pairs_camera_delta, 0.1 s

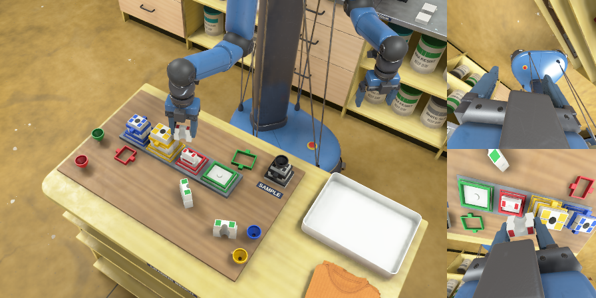R -122 -56 1348, -4 67 74, -98 -15 9, 53. L 502 -160 1472, 1 60 80, -100 7 -4, 94. Base. Camera 1188, 0 -60 -80

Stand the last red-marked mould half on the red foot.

R: position x=+23 y=+20 z=+23 rotation rx=+3.5 ry=+9.8 rz=+8.9 grip=-6 | L: position x=+0 y=+0 z=+0 | base forward=+0 left=+0 turn_left=+0.0
